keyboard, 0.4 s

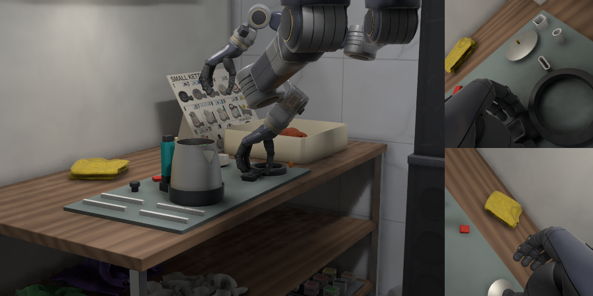R -12 204 1862, 0 100 0, -98 0 19, 41, tips 15 19 124, 21 75 126, 4 75 126, -12 75 122, -28 77 109. L 98 424 1810, 0 100 -1, 86 -1 -52, 43, tips 15 -20 124, 21 -78 125, 4 -78 125, -12 -78 122, -28 -81 109. Base. Camera 456, 0 20 98, 100 1 0

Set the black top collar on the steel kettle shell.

L> a1 f3 thumb 0 5 1 index 0 1 1 middle 0 2 1 ring 0 3 0 little 0 4 0
